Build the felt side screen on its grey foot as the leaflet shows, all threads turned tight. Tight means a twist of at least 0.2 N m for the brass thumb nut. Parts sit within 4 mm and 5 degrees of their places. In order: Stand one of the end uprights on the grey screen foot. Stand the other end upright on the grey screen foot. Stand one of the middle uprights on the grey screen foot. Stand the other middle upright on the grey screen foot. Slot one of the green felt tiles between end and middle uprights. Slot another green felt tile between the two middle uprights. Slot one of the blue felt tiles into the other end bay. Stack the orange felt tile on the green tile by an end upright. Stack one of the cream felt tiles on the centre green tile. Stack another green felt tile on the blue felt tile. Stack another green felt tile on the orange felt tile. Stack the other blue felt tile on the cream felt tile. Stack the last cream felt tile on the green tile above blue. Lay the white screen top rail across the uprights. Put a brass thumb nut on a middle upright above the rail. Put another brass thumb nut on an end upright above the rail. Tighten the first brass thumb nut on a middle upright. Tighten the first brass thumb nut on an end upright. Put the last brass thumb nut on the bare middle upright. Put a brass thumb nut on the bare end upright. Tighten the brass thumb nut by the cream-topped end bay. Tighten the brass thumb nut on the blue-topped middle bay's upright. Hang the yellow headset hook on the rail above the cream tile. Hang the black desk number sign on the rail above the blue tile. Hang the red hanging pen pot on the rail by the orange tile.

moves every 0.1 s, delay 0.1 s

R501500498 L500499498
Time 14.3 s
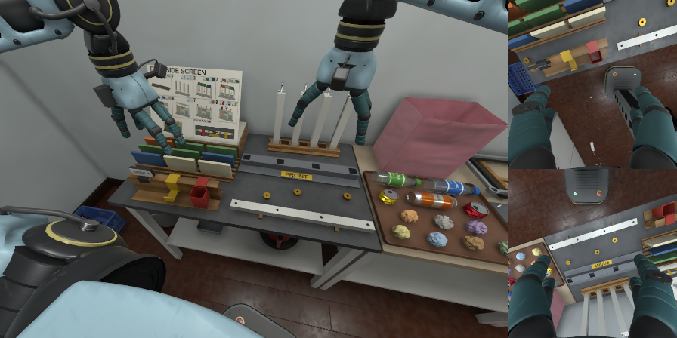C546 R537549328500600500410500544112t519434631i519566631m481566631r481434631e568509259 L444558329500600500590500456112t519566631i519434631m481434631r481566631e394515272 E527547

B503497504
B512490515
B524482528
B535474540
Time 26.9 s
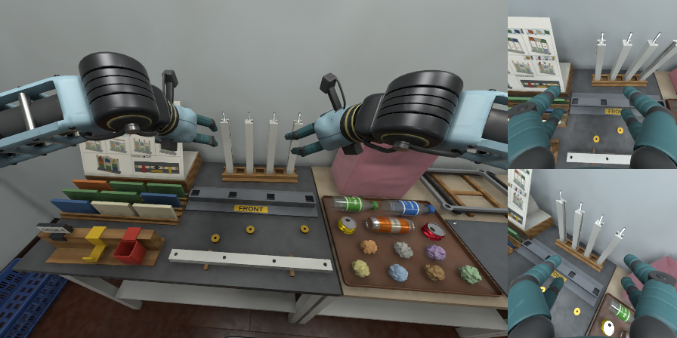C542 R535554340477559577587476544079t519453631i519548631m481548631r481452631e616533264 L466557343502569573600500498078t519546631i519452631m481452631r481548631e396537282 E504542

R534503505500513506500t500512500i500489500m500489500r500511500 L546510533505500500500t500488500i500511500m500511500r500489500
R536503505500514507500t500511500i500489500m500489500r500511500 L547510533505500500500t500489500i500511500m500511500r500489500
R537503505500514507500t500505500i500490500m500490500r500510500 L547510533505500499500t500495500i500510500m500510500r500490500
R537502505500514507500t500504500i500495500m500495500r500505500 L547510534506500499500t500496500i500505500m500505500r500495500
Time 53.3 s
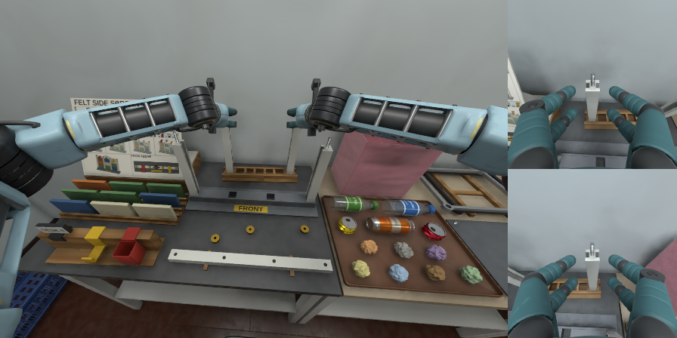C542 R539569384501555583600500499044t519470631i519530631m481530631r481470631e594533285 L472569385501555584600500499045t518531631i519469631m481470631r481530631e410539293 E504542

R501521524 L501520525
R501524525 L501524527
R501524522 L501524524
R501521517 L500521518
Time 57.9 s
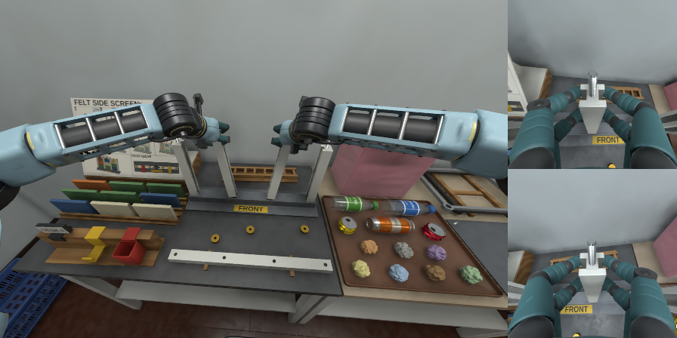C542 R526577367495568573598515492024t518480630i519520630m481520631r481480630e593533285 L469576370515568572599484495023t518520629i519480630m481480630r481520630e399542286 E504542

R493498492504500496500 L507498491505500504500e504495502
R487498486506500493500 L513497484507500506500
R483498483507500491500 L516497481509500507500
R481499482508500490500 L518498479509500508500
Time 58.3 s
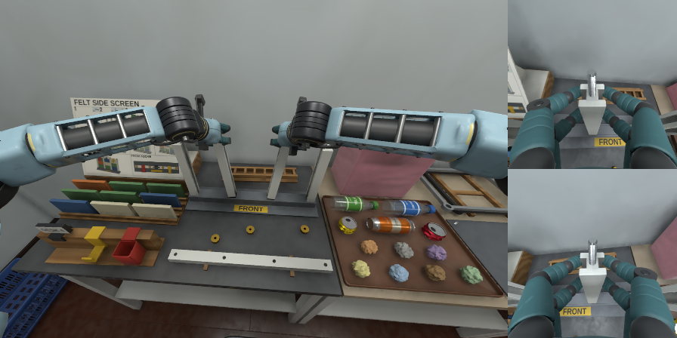C542 R524576365498564576599511493024t518480630i519520630m481520630r481480630e591531286 L471576368512564576599489494023t518520629i519480630m481480630r481520630e400540286 E504542

R481500482508500491500 L517500479509500508500
R484501485507500492500 L515501483507500507500
R488502488505500494500 L511502486505500505500
R492503491 L508503490503500503500t500482493i500531484r500469484
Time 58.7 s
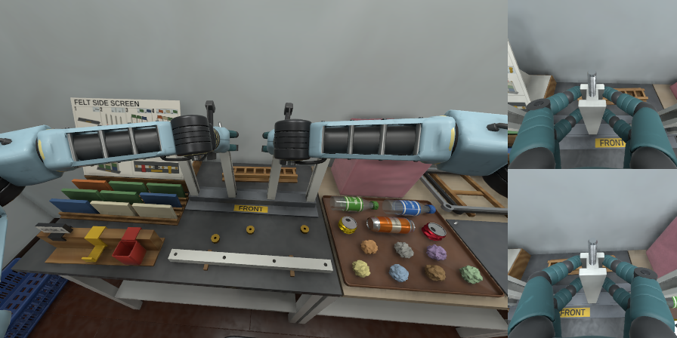C542 R518576360504558582600502493024t519480630i519520630m481520630r481480630e586530288 L477576362506558581600498494023t518520629i519480630m481480630r481520630e403540289 E504542

R495503494 L505503493
R497502496 L503502496
hold
hold
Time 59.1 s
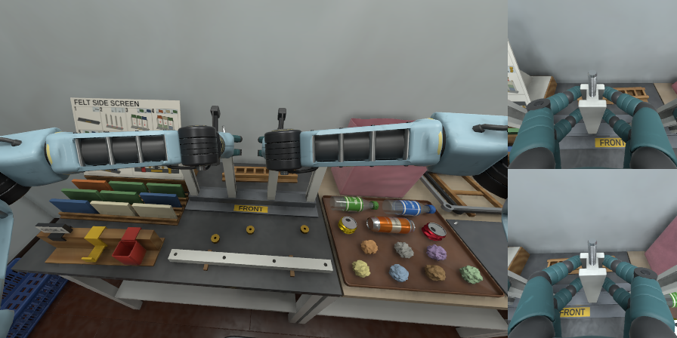C542 R516577358506556583600500493024t518480630i519520630m481520631r481480630e584530288 L478577360505556582600500494023t518520629i519480630m481480630r481520630e404540289 E504542

hold
R500504497 L501504497
R499509497 L502509497
R499514497 L502514497
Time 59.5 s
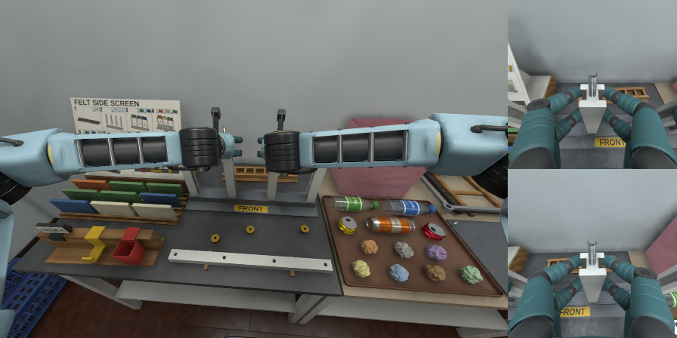C542 R516579358506556583600500493024t518480630i519520630m481520631r481480630e584530289 L478579360505556582600500494023t518520629i519480630m481480630r481520630e404541290 E504542

R499515498t500514495i500475489m500475488r500525489 L502515498t500487496i500524490m500524490r500476490
R500511498t500505498i500491497m500491497r500509497 L501511498t500495499i500509498m500508498r500491498
Rt500499500i500501500m500501500r500499500 Lt500501500i500499500m500499500r500501500
Rt500497500i500503500m500503500r500497500 Lt500503500i500497500m500497500r500503500
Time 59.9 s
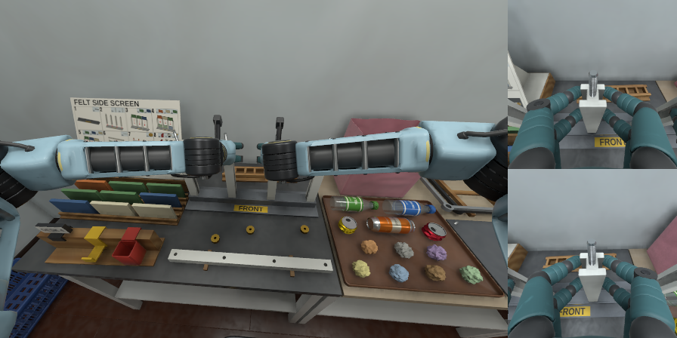C542 R516583358506556583600500493026t518479630i519521630m481521631r481479630e583532289 L479583360505556582600500494026t518521630i519479630m481479630r481521630e404543290 E504542

Rt500495500i500505500m500505500r500495500 Lt500505500i500495500m500495500r500505500
Rt500491501i500509500m500509500r500491500 Lt500508500i500492500m500492500r500508500
Rt500493501 Lt500507501i500492501
Rm500505500 Li500495501r500505501
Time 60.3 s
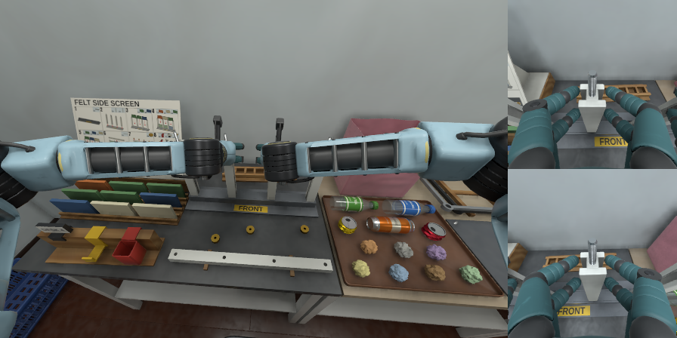C542 R516583358506556583600500493041t518471631i519528630m481528631r481472631e583532290 L479583360505556582600500493040t518528630i519472630m481472631r481528630e404543290 E504542

hold
Li500499500
hold
Lm500499501
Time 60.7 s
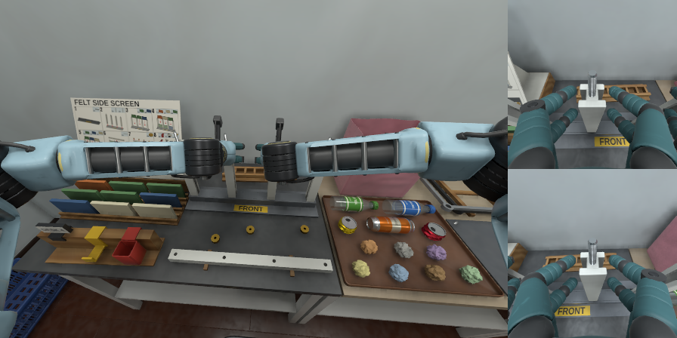C542 R516583358506556583600500493045t518470631i519530630m481530631r481470631e583532290 L479583360505556582600500493044t518530631i519470631m481470630r481530631e404543290 E504542

hold
hold
R500497493 L500497492
R500495485e500494498 L499495484
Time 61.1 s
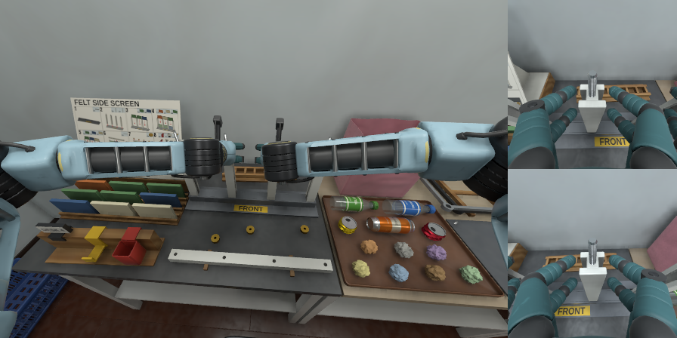C542 R516583357506556582600500493045t518470631i519530630m481530631r481469631e583532290 L479583360505556582600500494044t518530631i519470631m481469631r481530631e404543290 E504542

R499491470e503489495 L498491470
R498489458500501501500m500499500 L495488459500499500500t500494500i500506500m500506500r500494500
R500490451498505503500t500504500i500495500m500494500r500506500 L487489455497494498500t500498500i500504500m500504499r500496499
R503495452495510506500t500500501i500500501m500500501r500500501 L476493459494489495500t500490498i500515497m500516496r500484496
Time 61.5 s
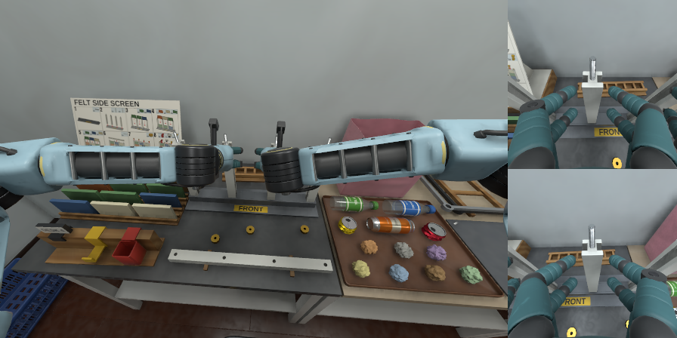C542 R516580346506556582600501492044t518470631i519530630m481529631r481470631e585529288 L477580348505557582600499495038t518527631i519473631m481472631r481527631e400541287 E504542

R506502460493515508500t500504500i500495500m500495500r500506500 L467498471491485493500t500495500i500505500m500506500r500495500
R508509470491518509500t500499500i500501500m500502500r500498500 L462503483490482492500i500504500r500496500
R508512477490519510500i500501500m500502500r500499500 L460506490489481491500t500497501i500501501m500501501r500499501e482502482
R509513479490520511500 L459507493489480491500t500494499i500510498m500509498r500491498e481502481
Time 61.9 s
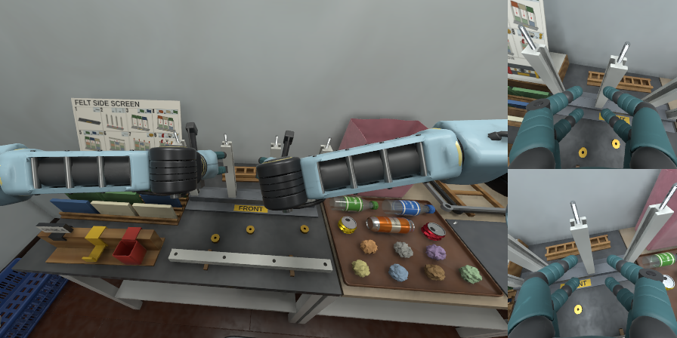C542 R518582335514564575596509474041t518472631i519528631m481528631r481472631e585530288 L466580341496565576599490514026t518522631i519479631m481479631r481521630e394542281 E504542

R510513480490520511500 L459506494489480491500t500485495i500523491m500523491r500478492e481502480
R510512480490520511500 L459506494489480491500t500497499i500505499m500505499r500496499
R510512480490519511500 L459506494489480491500t500504501i500494502m500494502r500506502
R510513480491519511500 L459507494488480491500t500508503
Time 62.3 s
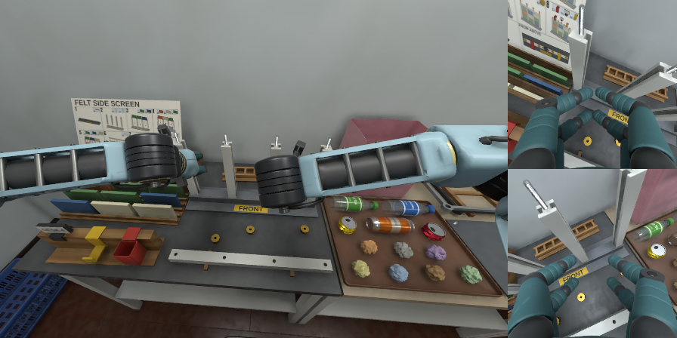C542 R521587328521575563586517452043t518471631i519529631m481529631r481471631e585533289 L452583339488575566591483537009t518515629i519489628m481489628r481511628e388543274 E504542

R510513480491519510500 L459507494489481491500
R510513480490519510500 L459507494489481491500
R511512481490519511500 L460507496489481491500
R511513481490519511500 L462509499489480491500
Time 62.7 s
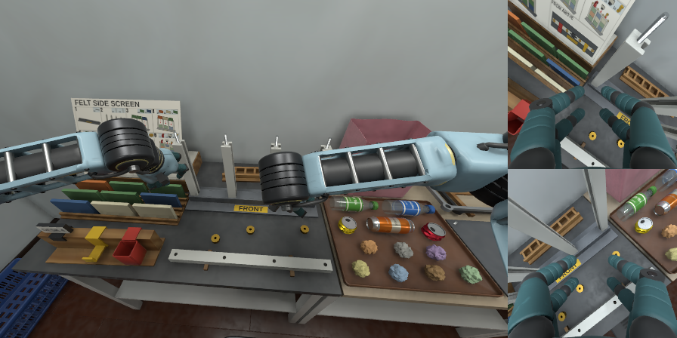C542 R525591322523584550571520433043t518471631i519529631m481529631r481471631e588537289 L438586337484584552579479558022t518519631i519481631m481481631r481519631e383546267 E504542

R511513481491519511500 L466512504489480491500
R511513481491519511500 L470515510489480491500
R511513481490519511500 L474519516489481491500
R511513480490519511500 L477522522489481491500
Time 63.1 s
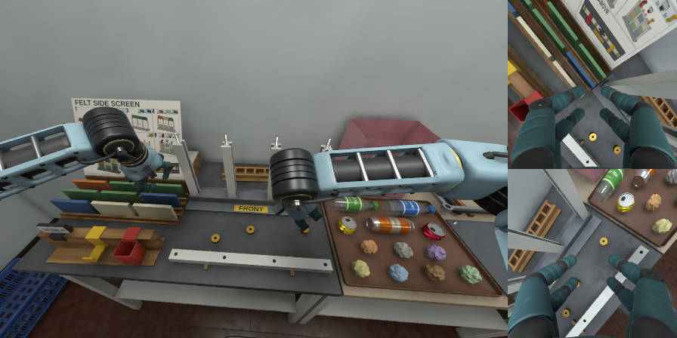C542 R528596315521591535552520417043t518471631i519529631m481529631r481471631e592541288 L427591339483591537561480577022t518519631i519481631m481481631r481519631e382547265 E504542

R511513480490519511500 L480524525489481492500
R511513480490519510500 L481525527490481492500
R511513480490519511500 L482526528490481492500
R511513481491519511500 L482526529490481491500e517501524
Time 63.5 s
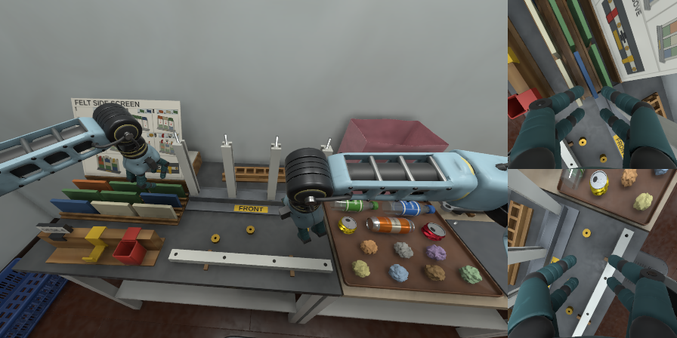C542 R531601309516597520530515406043t518471631i519529631m481529631r481471631e598545285 L420599348487597521541486590022t518519631i519481631m481481631r481519631e385549272 E504542

R511514480491519511500 L482526529490481491500e520504527
R511513481490519511500 L482525528490481491500e522506527
R511512481491518510500 L483524527491482492500e525509529
R510511483491516509500 L485522525492483493500e527509528
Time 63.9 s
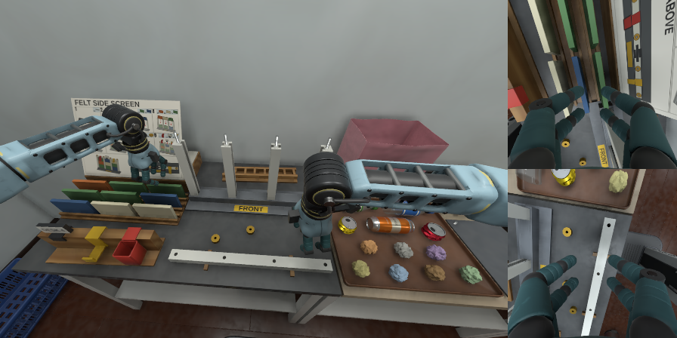C542 R535605302507600507508507401043t518471631i519529631m481529631r481471631e605549280 L413609357495600506519495598022t518519631i519481631m481481631r481519631e392550281 E504542

R508509486493513507500 L489517519494487494500
R506506490495509505500 L492512513496491496500
hold
hold
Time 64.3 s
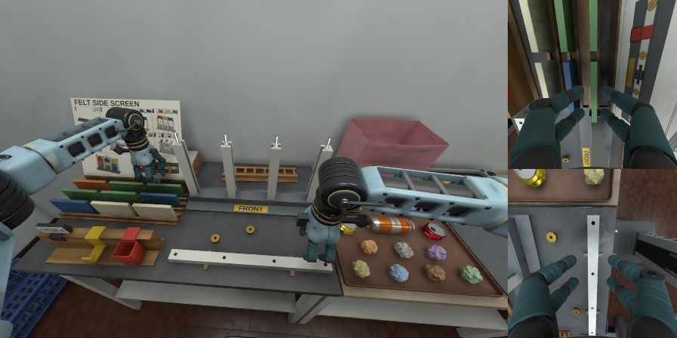C542 R537607298500600500495500400043t518471631i519529631m481529631r481471631e610552276 L410613362500600499506501600022t518519631i519481631m481481631r481519631e398552286 E504542

R501500498 L500500500501499500500
hold
hold
hold
hold
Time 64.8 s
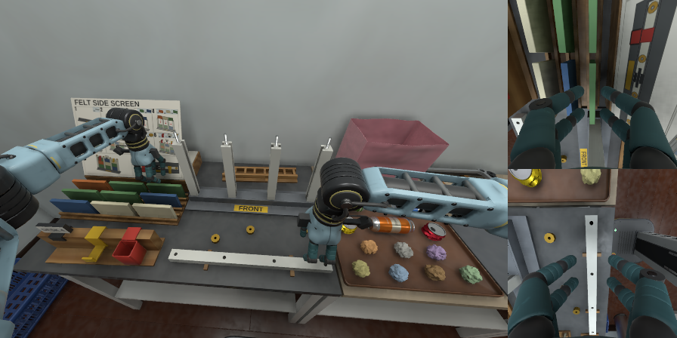C542 R537608298500600500495500400043t518471631i519529631m481529631r481471631e610552276 L410614363500600500506500600022t518519631i519481631m481481631r481519631e398552287 E504542

Re500495500
R500498499e499495501 Le502498503
R500494499e500492500 L500500499e504496503
R500489499e500489500 Le504493503
R501485499e500485500 Le504492503
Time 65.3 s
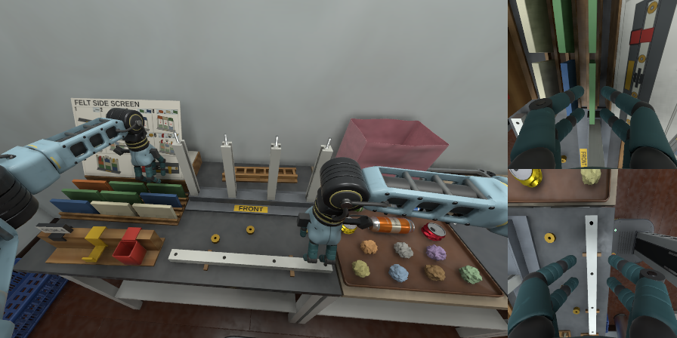C542 R537607298500600500495500400043t518471631i519529631m481529631r481471631e610550276 L410615363500600500506500600022t518519631i519481631m481481631r481519631e398552287 E504542

R501481499e500482500 Le503490502
R500478499e500478500 Le504487503
R500476499e500477500 Le505486504
R500475499e500475500 Le506485504
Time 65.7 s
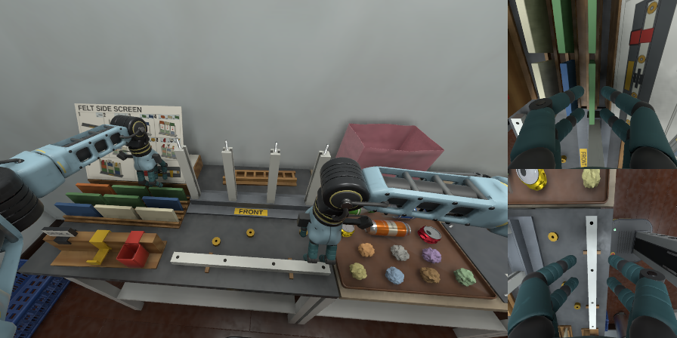C542 R537607298500600500495500400043t518471631i519529631m481529631r481471631e610550276 L410621363500600500506500600022t518519631i519481631m481481631r481519631e399554287 E504542

R501475499e500475500 Le506485504
R501476499e500476500 Le506486504
R501478499e500479500 L501499498e505487503
R500482499e500482500 L501498499e505490503
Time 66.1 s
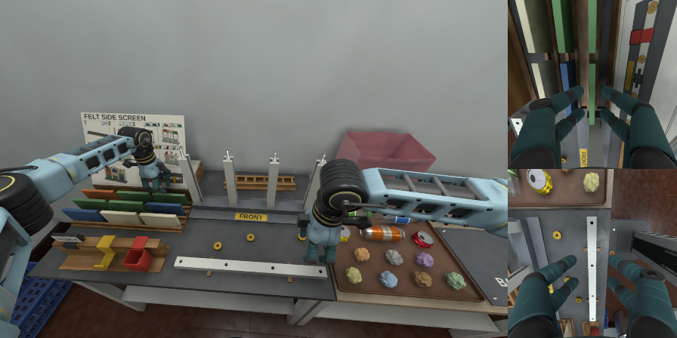C542 R537608298500600500495500400043t518471631i519529631m481529631r481471631e610551276 L410630363500600500506500600022t518519631i519481631m481481631r481519631e400558288 E504542

R500486499e500487500 Le505493504
R500491499e501490500
Re501496500
hold
